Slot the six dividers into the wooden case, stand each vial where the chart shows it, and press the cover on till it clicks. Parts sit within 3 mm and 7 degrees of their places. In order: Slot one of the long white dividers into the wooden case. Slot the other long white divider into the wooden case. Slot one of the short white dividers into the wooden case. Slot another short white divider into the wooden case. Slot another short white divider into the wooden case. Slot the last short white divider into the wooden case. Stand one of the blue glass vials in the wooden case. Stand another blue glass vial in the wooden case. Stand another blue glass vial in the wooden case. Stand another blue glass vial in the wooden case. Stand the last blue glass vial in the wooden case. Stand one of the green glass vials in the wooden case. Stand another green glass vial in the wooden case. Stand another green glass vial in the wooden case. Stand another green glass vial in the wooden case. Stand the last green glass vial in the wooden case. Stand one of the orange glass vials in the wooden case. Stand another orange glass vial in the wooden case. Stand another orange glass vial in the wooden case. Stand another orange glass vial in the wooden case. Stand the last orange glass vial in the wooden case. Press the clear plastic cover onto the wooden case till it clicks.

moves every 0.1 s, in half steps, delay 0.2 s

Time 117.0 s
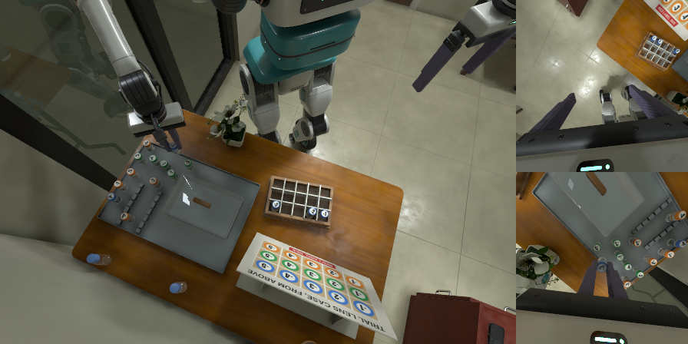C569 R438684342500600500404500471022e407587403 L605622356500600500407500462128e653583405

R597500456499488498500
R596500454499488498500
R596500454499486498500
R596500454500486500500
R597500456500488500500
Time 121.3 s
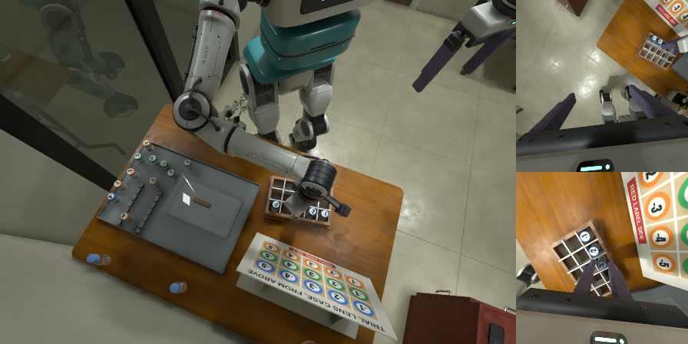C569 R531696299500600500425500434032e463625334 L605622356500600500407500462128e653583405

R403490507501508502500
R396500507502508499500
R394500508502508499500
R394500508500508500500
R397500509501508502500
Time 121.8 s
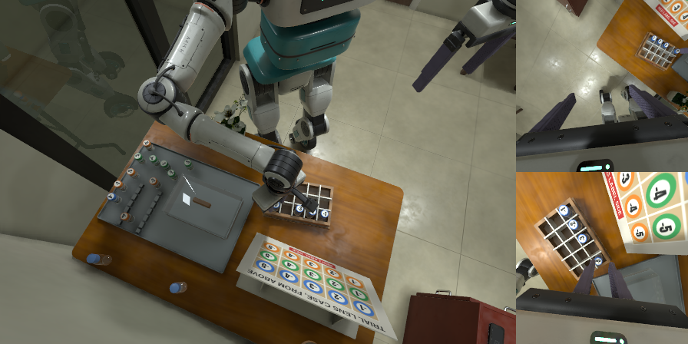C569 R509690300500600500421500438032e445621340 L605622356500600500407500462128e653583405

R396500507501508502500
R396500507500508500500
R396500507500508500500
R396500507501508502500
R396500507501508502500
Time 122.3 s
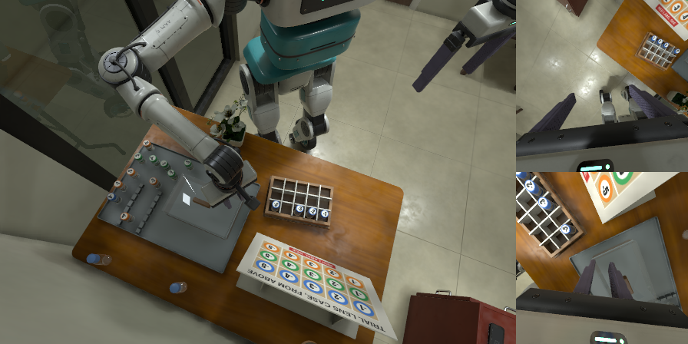C569 R477689302501600500416500445032e423614358 L605622356500600500407500462128e653583405

R396500507500508500500
R396500507500508500500
R396500507500508500500
R394502508500508500500
R396500507500508500500
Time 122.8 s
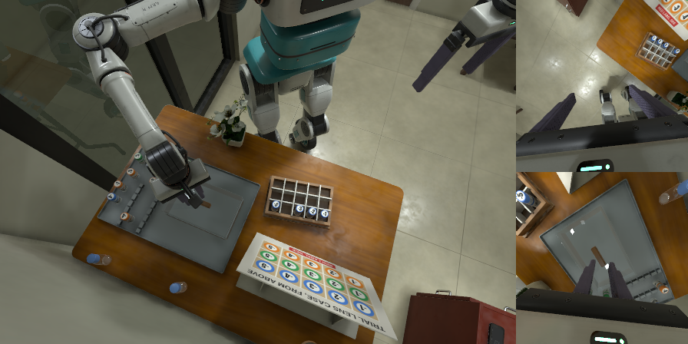C569 R448689304501600500412501452032e414605371 L605622356500600500407500462128e653583405

R396500507500508500500
R396500507500508500500
R396500507501510502500
R396500507501510502500
R397500509500508500500
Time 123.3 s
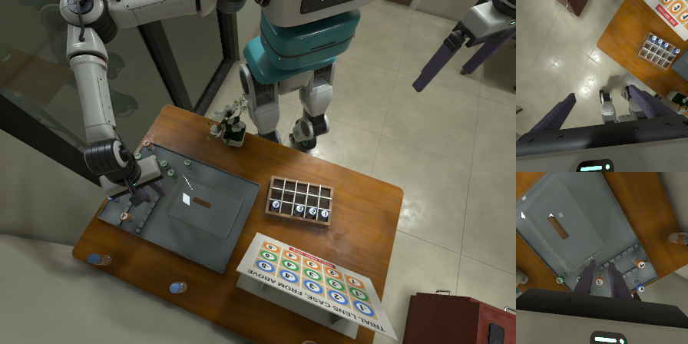C569 R419689306501600500409501459032e411600378 L605622356500600500407500462128e653583405

R397502509498508501500
R405514506498506501500
R419528505500506503500
R448536504
R477534502
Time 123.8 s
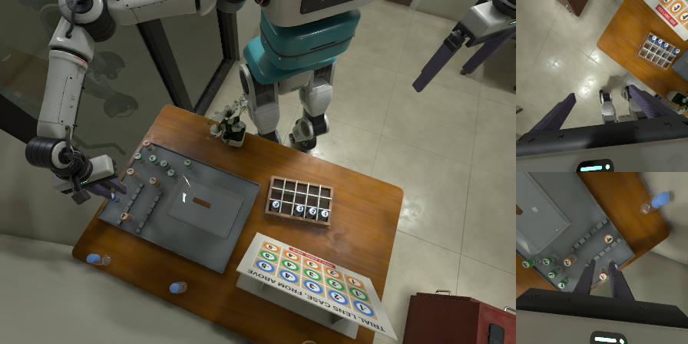C569 R391692308502600500406501466032e411602376 L605622356500600500407500462128e653583405

R494520499
hold
R500500500500500500500
R500500500
hold
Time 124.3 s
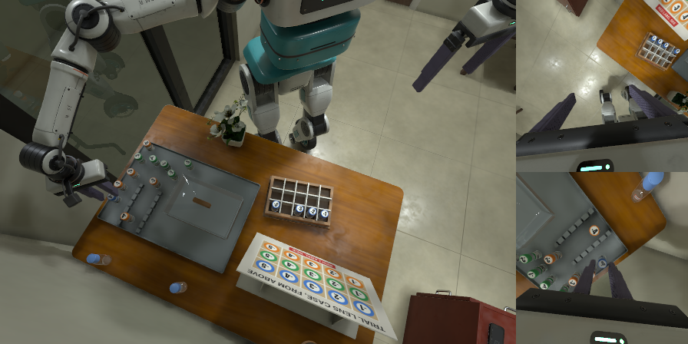C569 R387697309500600500406500467032e412604374 L605622356500600500407500462128e653583405

R502504499
R500514500
R498526501
R497530500
R497526500
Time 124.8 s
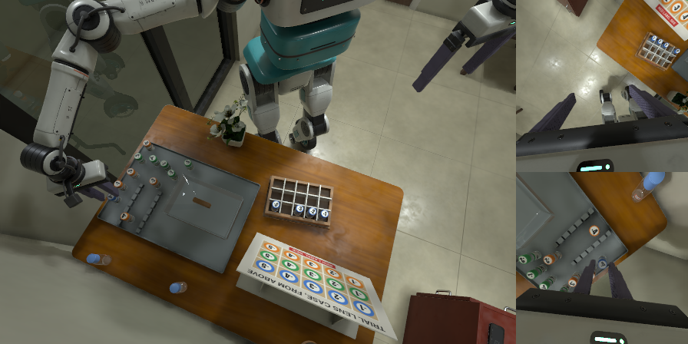C569 R386699309501600500406501467032e413605373 L605622356500600500407500462128e653583405

R500514500498502501500
hold
hold
hold
R500500500500500500478
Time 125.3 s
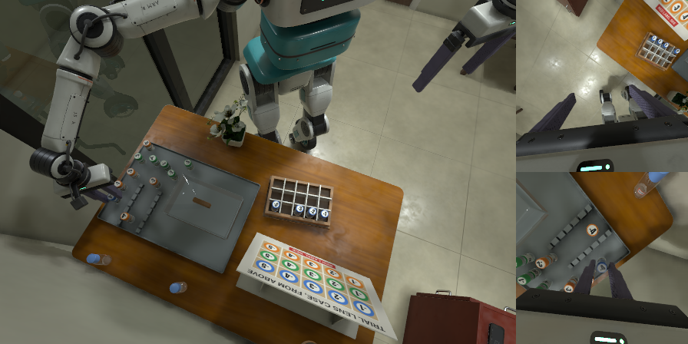C569 R386704309500600500405500468032e413607372 L605622356500600500407500462128e653583405

hold
hold
hold
hold
hold
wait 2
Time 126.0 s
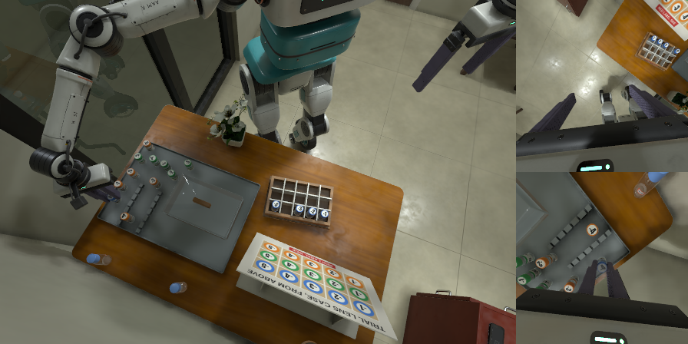C569 R386704309500600500405500468022e413607372 L605622356500600500407500462128e653583405

R502478499
R502454499
R500438500
R503432500
R520426500502498499500e489484523
R543430498502494499500e489488526
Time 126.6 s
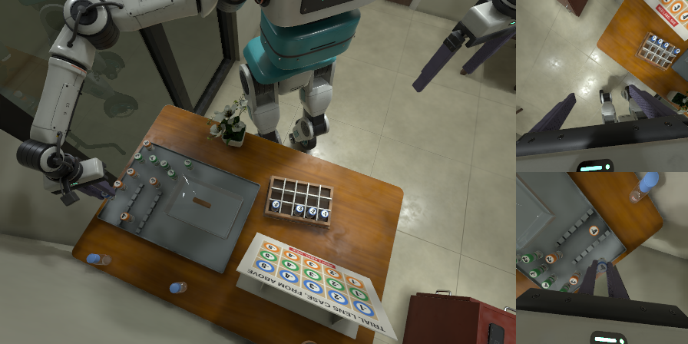C569 R386693308500600499405500468022e412603375 L605622356500600500407500462128e653583405

R572452497500492500500
R595478494502492499500
R607496493502492499500
R608500492502492499500
R610500494500490497500
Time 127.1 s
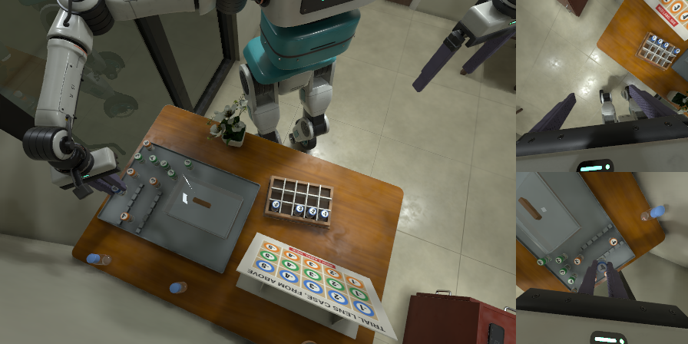C569 R404680307500600500407500462022e410599381 L605622356500600500407500462128e653583405

R610500494500490497500
R607500493499492498500
R607500493500492500500
R608500492502490499500
R608500492502490499500
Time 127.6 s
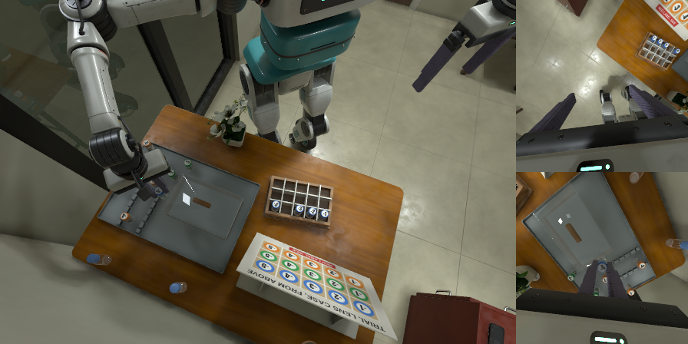C569 R437680306500600500411500454022e412602376 L605622356500600500407500462128e653583405

R607500493499492498500
R608500495499492498500
R607500493500490497500e535528447
R607502493502490499500e545524440
R608500492500492500500
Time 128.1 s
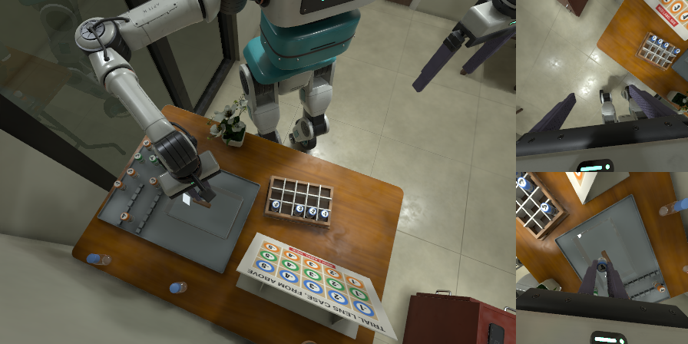C569 R467680304501600500416501446022e419610362 L605622356500600500407500462128e653583405

R610500494499492498500
R607500493499490498500
R607500493500490500500
R607500493500492500500
R605502495499492498500
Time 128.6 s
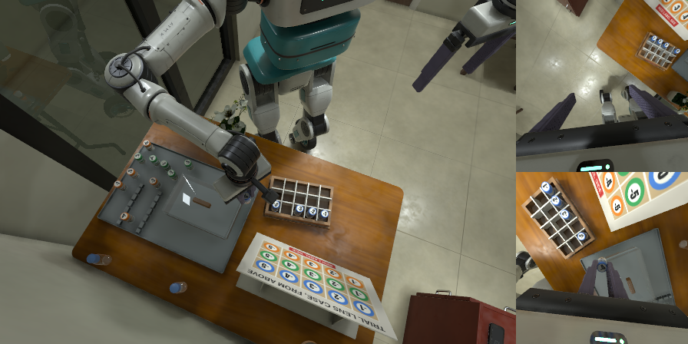C569 R497680302501600500421501439022e436617346 L605622356500600500407500462128e653583405

R600512494499492498500
R588524495499492498500
R556532496
R524532499
R506520501
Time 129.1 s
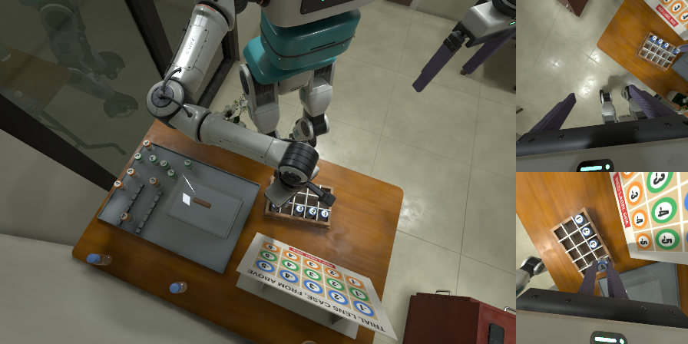C569 R521684301501600500425501434022e453622337 L605622356500600500407500462128e653583405

R500508500
hold
R500500500501500502500
hold
hold
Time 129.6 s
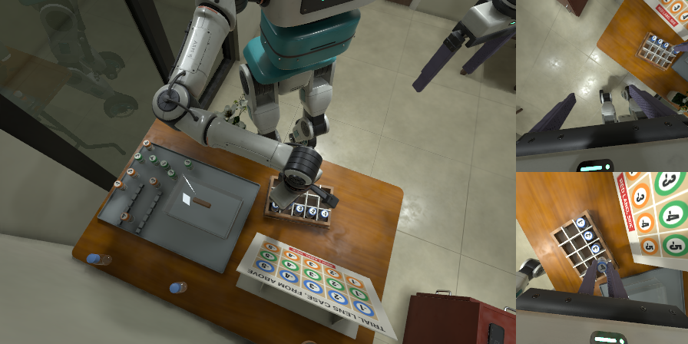C569 R523688301501600500425501434022e456624336 L605622356500600500407500462128e653583405

R499518498
R497540500
R497552500498500501500
R500552500
R502542499
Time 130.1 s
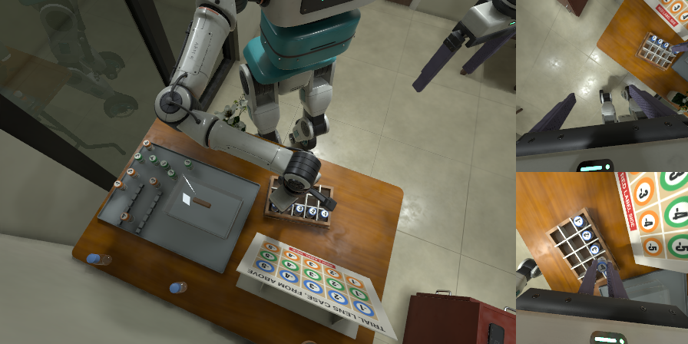C569 R522695301500600500425500434022e456626337 L605622356500600500407500462128e653583405

R500530500
R500514500
R500504500
R500500500
hold
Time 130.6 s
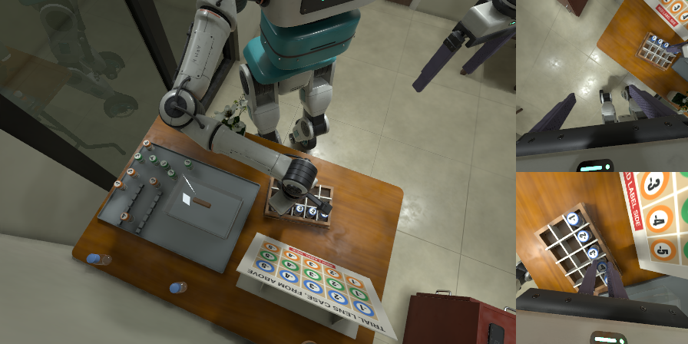C569 R522702301500600500425500434022e457629338 L605622356500600500407500462128e653583405

R500500500500500500515
R500500500500500500510
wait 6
R500480500
R496460501
R474452509500502500500
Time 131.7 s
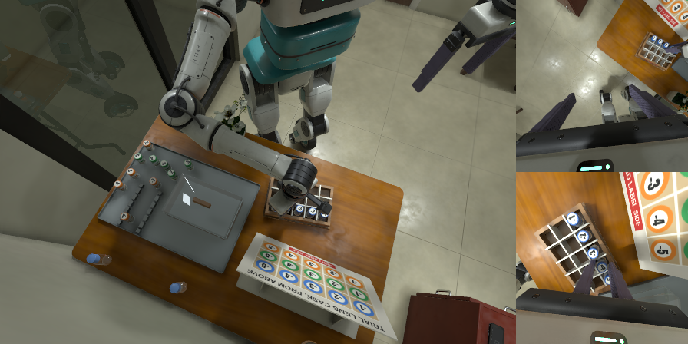C569 R522702301500600500425500434032e457628337 L605622356500600500407500462128e653583405

R450456520
R426472527502504499500
R412492532502508499500
R409502535501508502500
R409500535501508502500
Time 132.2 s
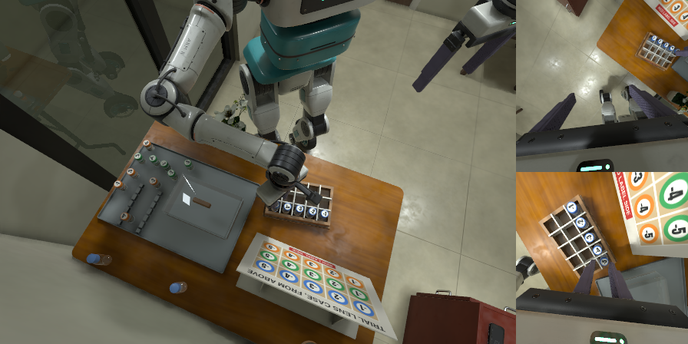C569 R512691304501600499424500435032e446624341 L605622356500600500407500462128e653583405

R409500535502508499500
R406500534503506500500
R406500534501506502500
R406500534500508500500
R407500536502508499500
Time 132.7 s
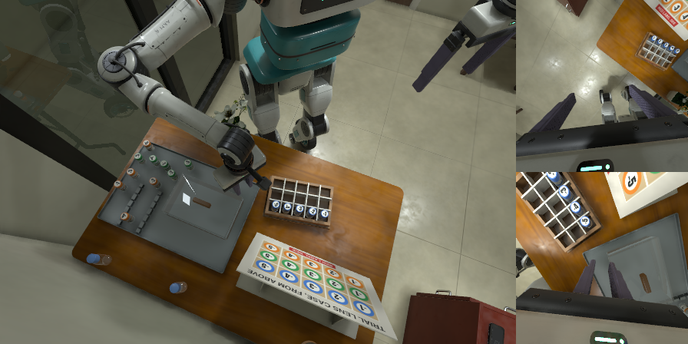C569 R484691315501600500419500441032e421614360 L605622356500600500407500462128e653583405

R409500535503506500500
R409500535501506502500
R406500534500508500500
R406500534500508500500e479452570
R408500533501508502500
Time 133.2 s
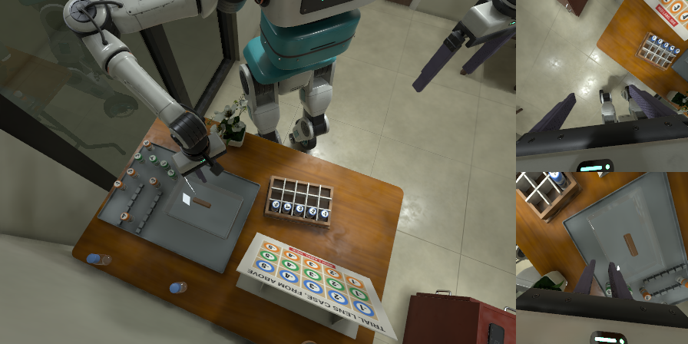C569 R458691324501600500415500447032e410598380 L605622356500600500407500462128e653583405

R409500535501506502500
R409502535502506499500
R414508531500508500500
R426518527
R453526517501502502500
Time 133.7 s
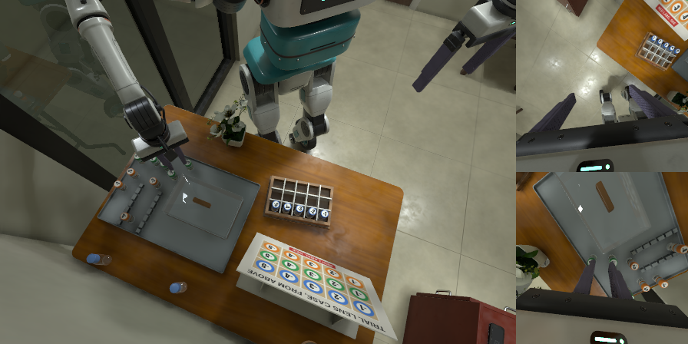C569 R432692334501600500412501453032e408587396 L605622356500600500407500462128e653583405

R479528508
R494518502500502500500
R498506501
hold
hold
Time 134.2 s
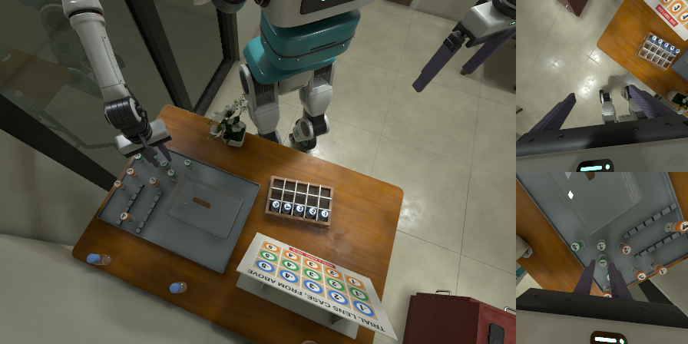C569 R423697337501600500410501455032e408587397 L605622356500600500407500462128e653583405

R500514497
R499528496
R499530498501500502500
R500524500
R500514500
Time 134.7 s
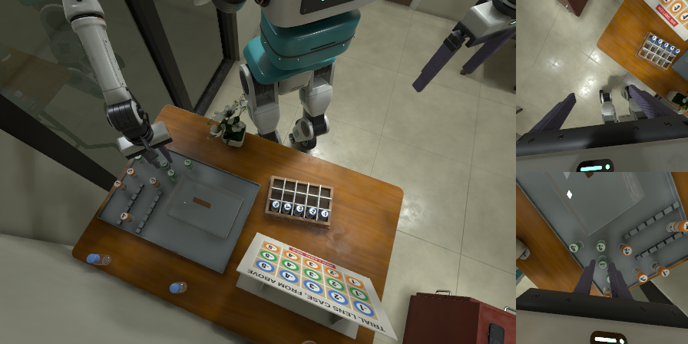C569 R423700337501600500410501455032e408588395 L605622356500600500407500462128e653583405

hold
hold
R500500500498498501478
hold
R501500502500500500500
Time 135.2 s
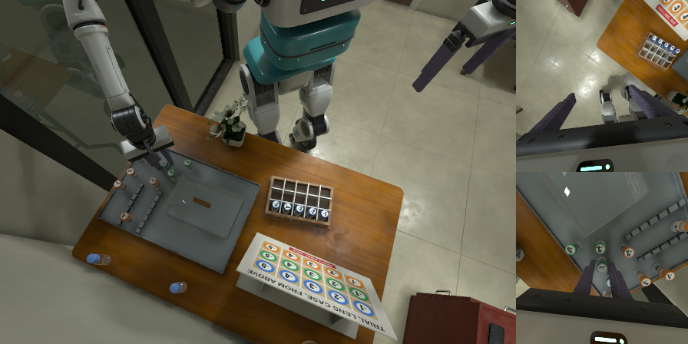C569 R423704337500600500411500455032e408589393 L605622356500600500407500462128e653583405

hold
hold
hold
R499478498e497498517
R499456498
R500440500
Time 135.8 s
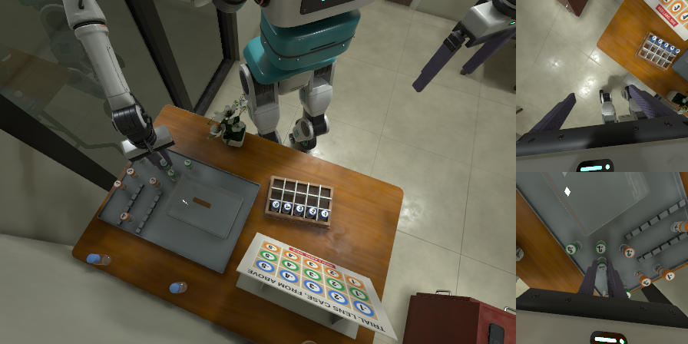C569 R423703337500600500411500455022e408589394 L605622356500600500407500462128e653583405

R504436499
R524436495
R546446488
R571468482
R591490478
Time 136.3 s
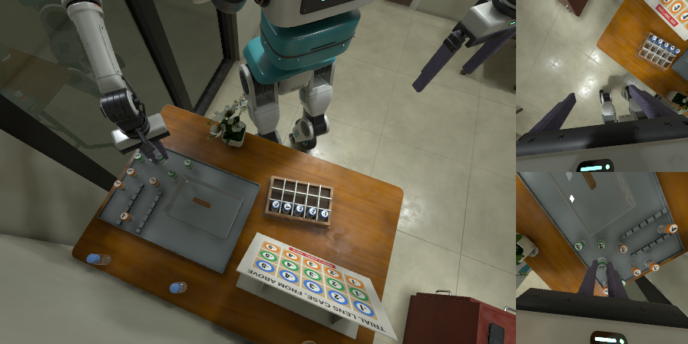C569 R426688336500600500411500455022e408585400 L605622356500600500407500462128e653583405

R598500475
R600500474
R600500474
R601502475500500497500
R601502475
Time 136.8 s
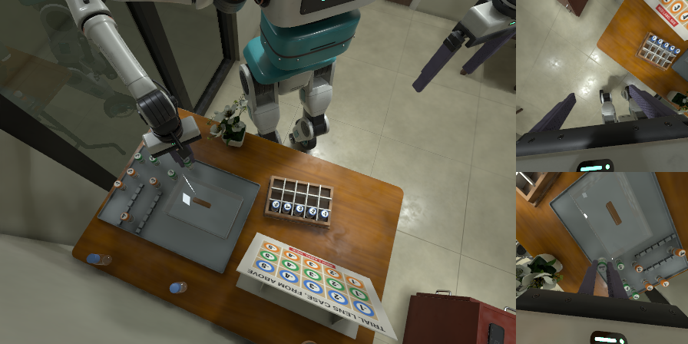C569 R452684329499600500411500455022e409595384 L605622356500600500407500462128e653583405

R600500474
R600500474
R600500474e552558422
R600500474e562548422
R600500474e571544425
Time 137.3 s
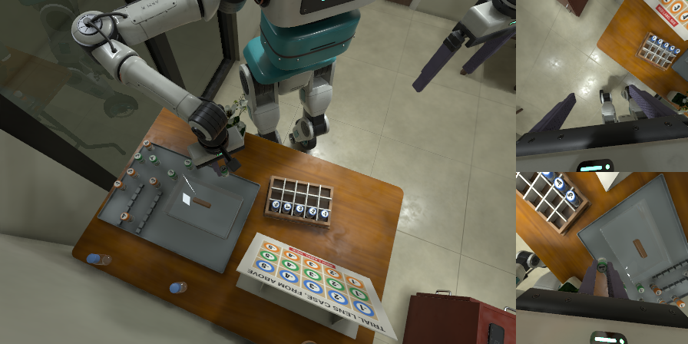C569 R480684322500600501411501455022e420613362 L605622356500600500407500462128e653583405

R599500477e576540431
R598500475
R598500475
R601500475
R601500475
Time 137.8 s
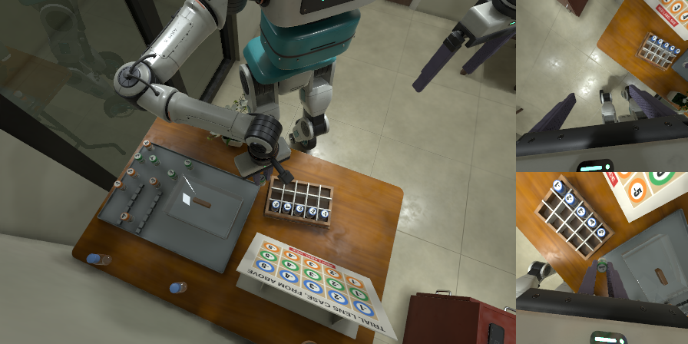C569 R508684316500600501411501455022e442623343 L605622356500600500407500462128e653583405

R600500474
R600500474
R598500475
R595502477
R585504477
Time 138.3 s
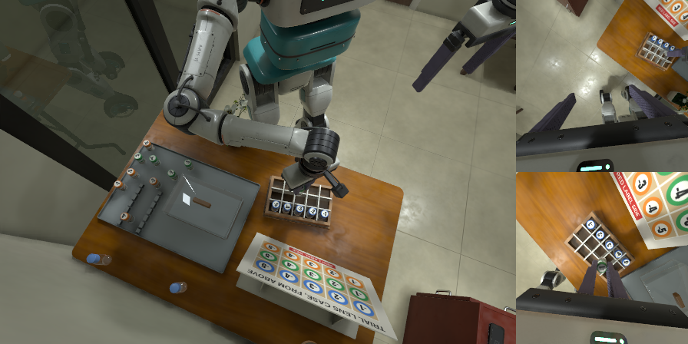C569 R536684309500600501411500455022e469626333 L605622356500600500407500462128e653583405

R557514486
R528522491
R509518496
hold
R500500500
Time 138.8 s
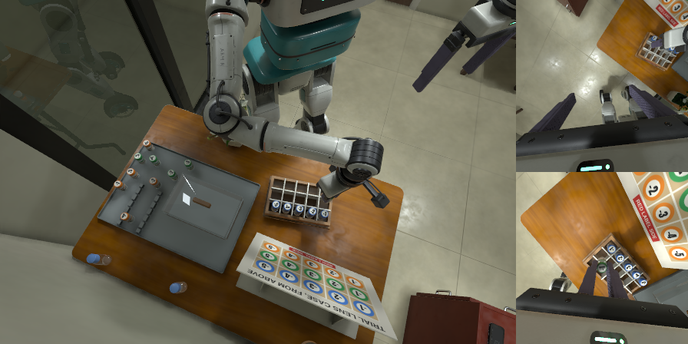C569 R552688305500600501411500455022e483627332 L605622356500600500407500462128e653583405

hold
R500504500
R500520500
R500538500
R499550498
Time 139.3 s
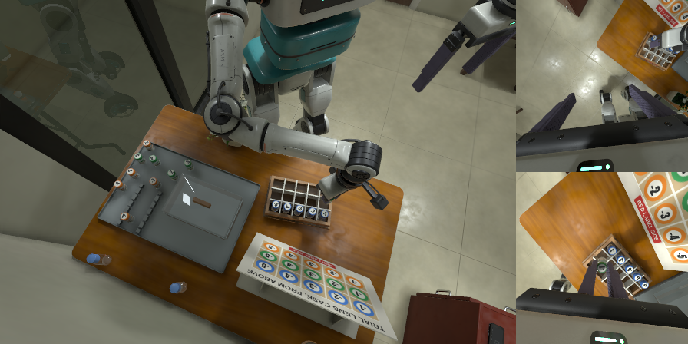C569 R552690305500600500411501455022e482628332 L605622356500600500407500462128e653583405

R499554498
R500542500
R500530500
R500514500
R500504500
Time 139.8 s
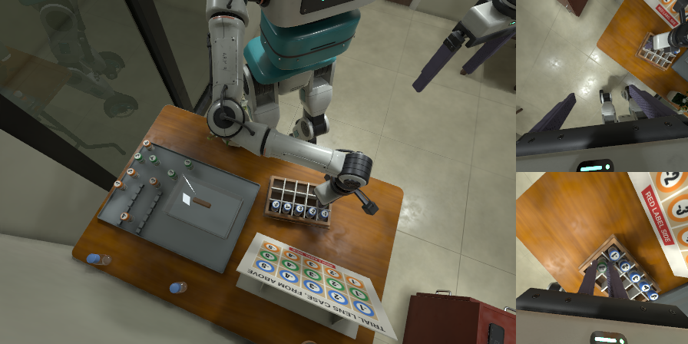C569 R552702304500600501411501455022e483633334 L605622356500600500407500462128e653583405

hold
R500500500501502502500
hold
hold
R500500500500498500514
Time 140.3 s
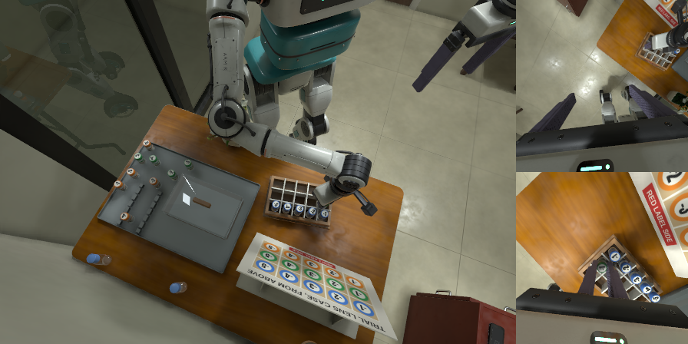C569 R552702304500600501410500456022e484633334 L605622356500600500407500462128e653583405

R500500500500498500510
R500500500500500500500
hold
hold
hold
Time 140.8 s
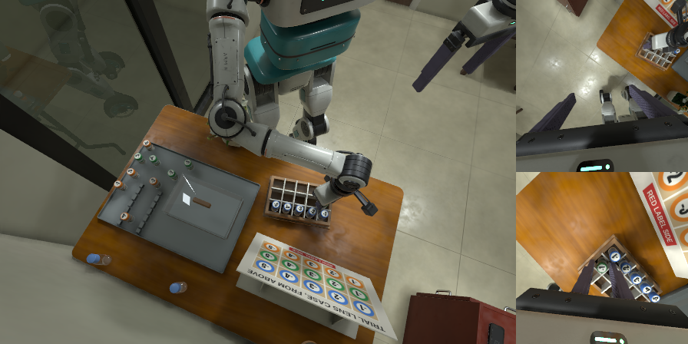C569 R552702304500600501411500455032e484633334 L605622356500600500407500462128e653583405

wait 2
R500480500
R496458501
R472450506
R444456511
R417474516
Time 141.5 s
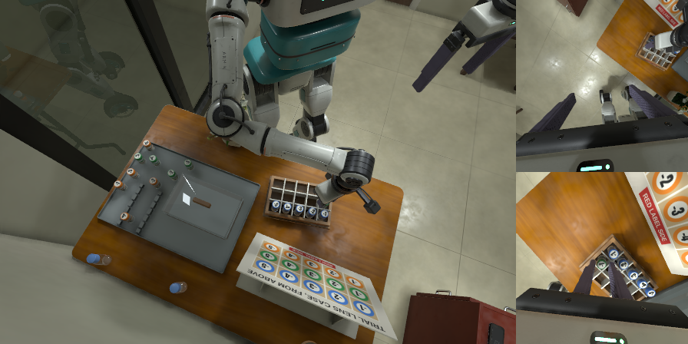C569 R550695305500600500411500455032e480630333 L605622356500600500407500462128e653583405

R403492520
R398500523
R398500520
R398502520
R398502520
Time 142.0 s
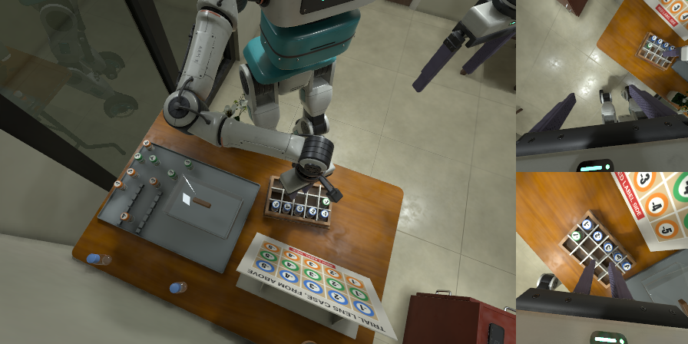C569 R524691310500600500411500455032e454628338 L605622356500600500407500462128e653583405

R398500520
R398500520
R398500520500500500500
R398500520
R399500522
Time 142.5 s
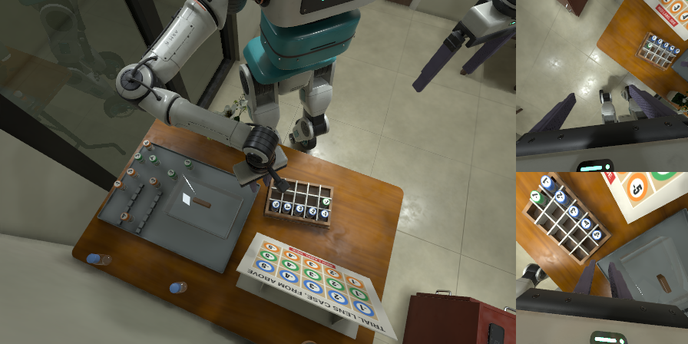C569 R496691316500600500411500455032e430621352 L605622356500600500407500462128e653583405

R399500522
R398500520
R398500520
R398500520
R397500521
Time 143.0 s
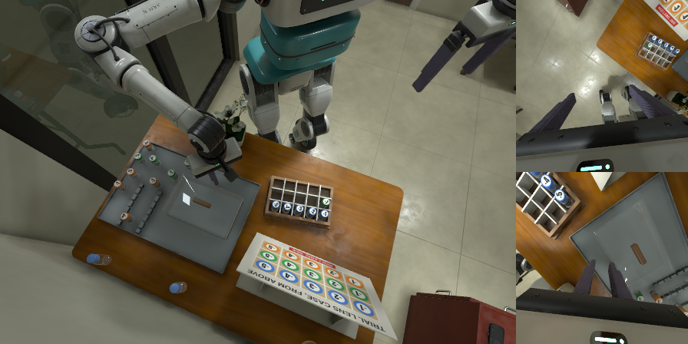C569 R467691321501600500411500455032e414606371 L605622356500600500407500462128e653583405

R398500520
R400500519e485454558
R403502520e491464549
R411506518e494472542
R439516512500500500500e499484518
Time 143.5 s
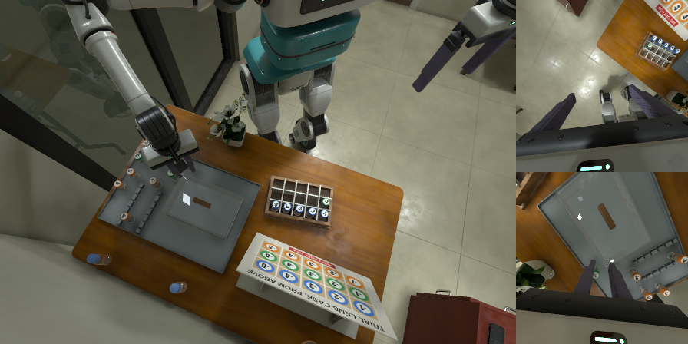C569 R439692327501600500411501455032e409592388 L605622356500600500407500462128e653583405

R469522505e500498503
R488516501
R497506500
hold
hold
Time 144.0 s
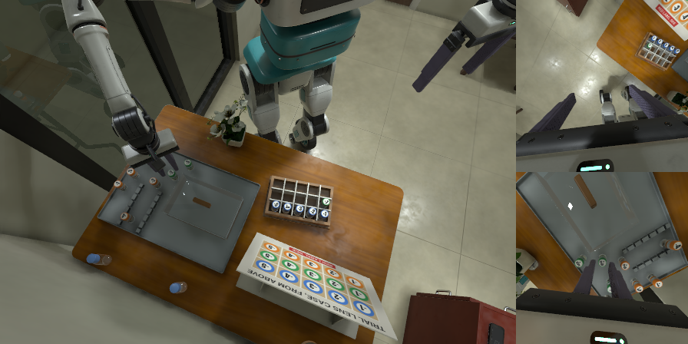C569 R430695328501600500411501455032e408590390 L605622356500600500407500462128e653583405

R500518500
R499536498
R499540498
R500532500
R500518500
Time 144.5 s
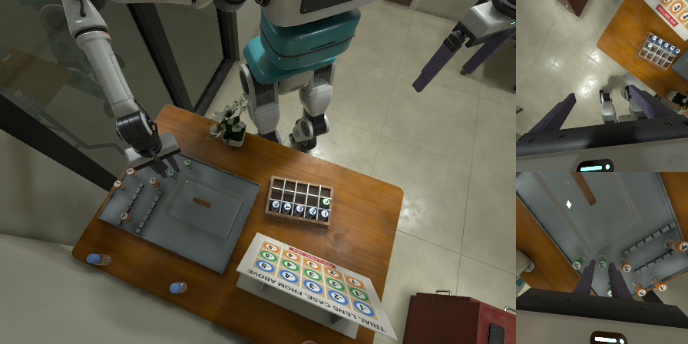C569 R430701328501600500411501455032e409592387 L605622356500600500407500462128e653583405

hold
hold
hold
R500500500500500500478
hold
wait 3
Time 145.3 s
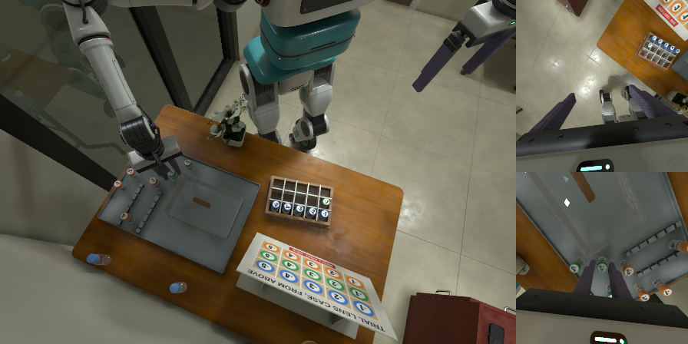C569 R430704328501600500411501455023e409593386 L605622356500600500407500462128e653583405

hold
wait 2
R502478499
R502452499
R503432500
R512424499
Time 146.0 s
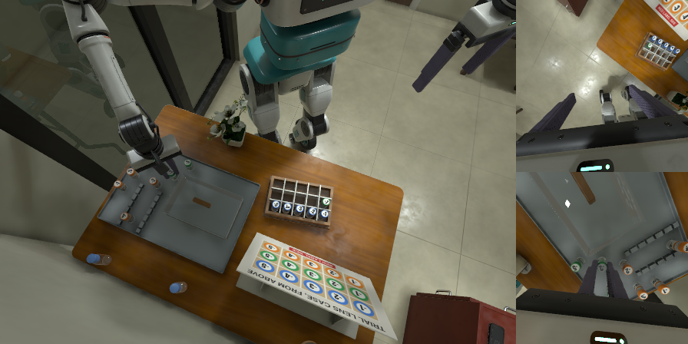C569 R430700328501600500411500455022e409592387 L605622356500600500407500462128e653583405

R537424493501498502500
R565430487
R587454483500496500500
R597476480502496499500
R603492479502496499500
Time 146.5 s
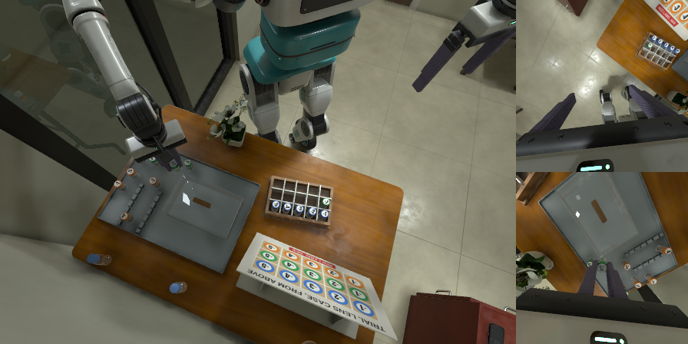C569 R441681326499600500411499454022e408589391 L605622356500600500407500462128e653583405

R606498479
R606500479499496498500
R605500477
R606502479500496500500
R606502479500496500500
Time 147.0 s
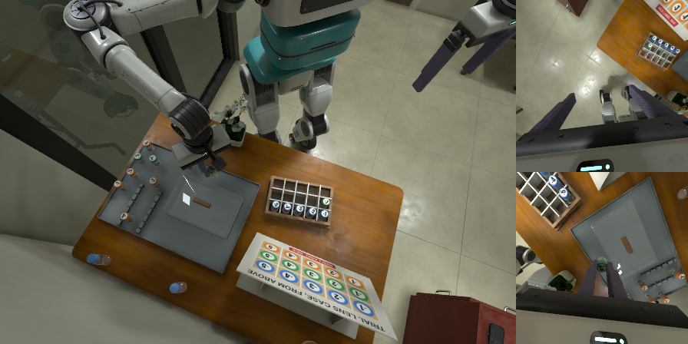C569 R473679320500600500413500451022e415607369 L605622356500600500407500462128e653583405

R605500477499496498500e568548423
R605500480
R605498480499498498500
R605500480499496498500
R605500477500496500500
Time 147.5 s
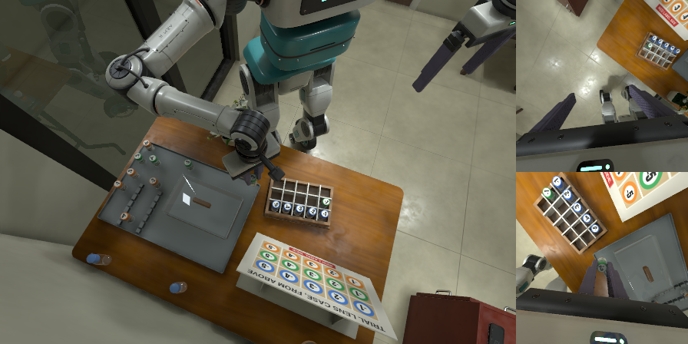C569 R499679315500600500414501448022e430619351 L605622356500600500407500462128e653584405

R605500477500496500500
R605500480499496498500
R602504480
R595518480499498498500
R580534484499496498500
